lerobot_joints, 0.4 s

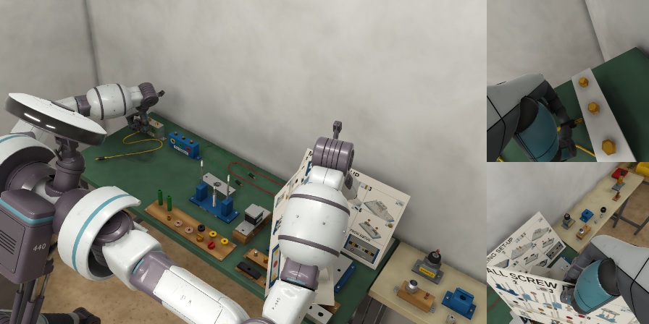R joints 126 97 -60 109 -83 100 -86, 516 -585 1285, 27 60 -75, 38 -78 -49, 0, tips 21 50 152, 29 66 153, 6 67 154. L joints 97 48 -73 76 54 -102 121, 822 454 836, 0 -18 -98, 11 -98 18, 0, tips 24 -44 132, 27 -70 135, 9 -56 79. Torso joints 421. Base. Camera -431 -896 2150, 66 40 -63, 56 -83 6
{"right_j1.pos": 126.3, "right_j2.pos": 97.3, "right_j3.pos": -60.0, "right_j4.pos": 108.7, "right_j5.pos": -83.4, "right_j6.pos": 100.1, "right_j7.pos": -86.4, "right_grip.pos": 0, "right_thumb_x.pos": 21.3, "right_thumb_y.pos": 50.0, "right_thumb_z.pos": 152.4, "right_index_x.pos": 29.1, "right_index_y.pos": 66.1, "right_index_z.pos": 153.4, "right_middle_x.pos": 6.3, "right_middle_y.pos": 67.5, "right_middle_z.pos": 154.1, "left_j1.pos": 97.4, "left_j2.pos": 47.6, "left_j3.pos": -73.3, "left_j4.pos": 75.7, "left_j5.pos": 54.0, "left_j6.pos": -102.5, "left_j7.pos": 120.6, "left_grip.pos": 0, "left_thumb_x.pos": 23.8, "left_thumb_y.pos": -44.1, "left_thumb_z.pos": 132.0, "left_index_x.pos": 27.3, "left_index_y.pos": -70.0, "left_index_z.pos": 134.6, "left_middle_x.pos": 8.9, "left_middle_y.pos": -55.8, "left_middle_z.pos": 78.9, "t1.pos": 420.8, "forward.pos": 0.0, "left.pos": 0.0, "turn_left.pos": 0.0}

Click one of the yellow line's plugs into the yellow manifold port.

{"right_j1.pos": 126.3, "right_j2.pos": 97.2, "right_j3.pos": -60.0, "right_j4.pos": 108.5, "right_j5.pos": -83.3, "right_j6.pos": 100.2, "right_j7.pos": -86.4, "right_grip.pos": 0, "right_thumb_x.pos": 30.0, "right_thumb_y.pos": 91.1, "right_thumb_z.pos": 130.4, "right_index_x.pos": 28.8, "right_index_y.pos": 38.3, "right_index_z.pos": 138.5, "right_middle_x.pos": 7.2, "right_middle_y.pos": 50.5, "right_middle_z.pos": 145.0, "left_j1.pos": 97.4, "left_j2.pos": 47.0, "left_j3.pos": -73.2, "left_j4.pos": 74.3, "left_j5.pos": 54.4, "left_j6.pos": -102.5, "left_j7.pos": 120.2, "left_grip.pos": 0, "left_thumb_x.pos": 29.5, "left_thumb_y.pos": -63.2, "left_thumb_z.pos": 123.8, "left_index_x.pos": 32.2, "left_index_y.pos": -49.0, "left_index_z.pos": 119.6, "left_middle_x.pos": 8.9, "left_middle_y.pos": -55.9, "left_middle_z.pos": 79.0, "t1.pos": 420.9, "forward.pos": 0.1, "left.pos": 0.0, "turn_left.pos": 0.0}
